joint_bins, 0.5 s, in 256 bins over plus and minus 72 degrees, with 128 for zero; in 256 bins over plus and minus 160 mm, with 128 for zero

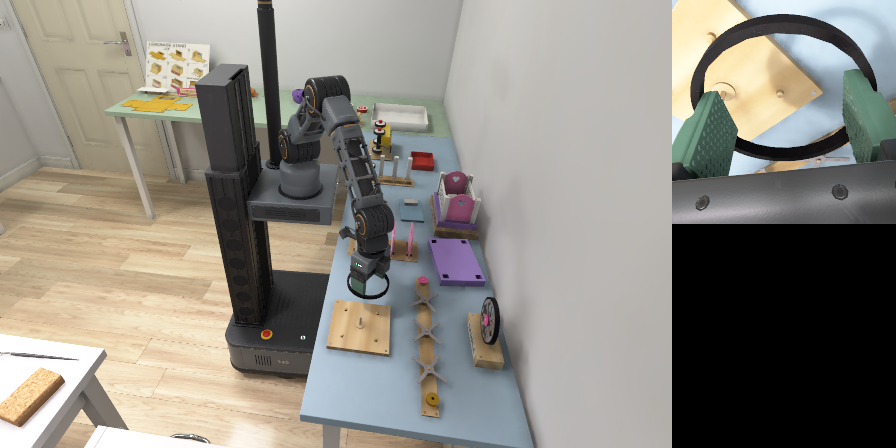R joints 61 39 93 0 48 -25, 306 -434 95, 1 0 -100, 58 81 0, 74. Torso joints 474. Base. Camera 265 -1136 785, -5 80 -59, 100 8 2

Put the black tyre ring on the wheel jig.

136 152 98 128 134 120 209 128 128 128 128
